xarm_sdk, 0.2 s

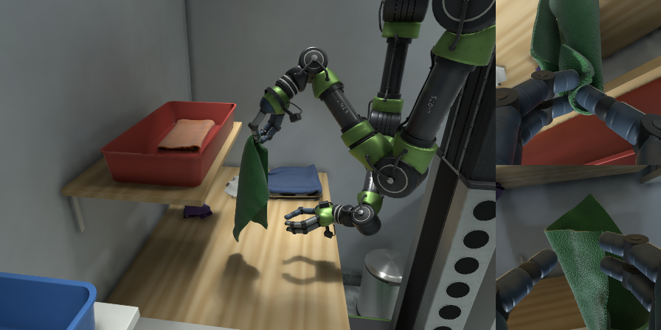R 383 21 173, 96 11 -25, -10 99 5, 35, tips 0 -26 145, 12 25 146, -12 25 147. L 485 63 477, 39 -10 -91, 62 76 18, 0, tips 0 6 141, 12 -8 144, -12 -8 144. Base. Camera 392 937 806, 13 -89 -43, -99 -14 0
right.set_servo_cartesian([383.3, 20.6, 172.9, 169.6, 75.5, 175.6])
right.set_gripper_position(233)
right.move_thumb(0.0, -26.4, 145.3)
right.move_index(11.5, 25.1, 146.3)
right.move_middle(-11.5, 25.5, 146.5)
left.set_servo_cartesian([484.7, 63.2, 476.5, 168.8, 21.3, 136.9])
left.set_gripper_position(0)
left.move_thumb(0.0, 6.5, 140.7)
left.move_index(11.5, -7.8, 144.2)
left.move_middle(-11.5, -8.5, 143.8)
base.move(0.0, 0.0, 0.0)

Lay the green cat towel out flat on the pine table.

right.set_servo_cartesian([385.5, 26.3, 178.1, 171.0, 74.0, 173.5])
right.set_gripper_position(236)
right.move_thumb(0.0, -26.3, 145.4)
right.move_index(11.5, 25.4, 146.3)
right.move_middle(-11.5, 25.8, 146.6)
left.set_servo_cartesian([485.3, 63.0, 475.0, 170.1, 24.2, 141.4])
left.move_thumb(0.0, -14.3, 128.5)
left.move_index(11.5, 11.6, 134.2)
left.move_middle(-11.5, 9.9, 134.5)
base.move(-0.1, 0.0, 0.0)
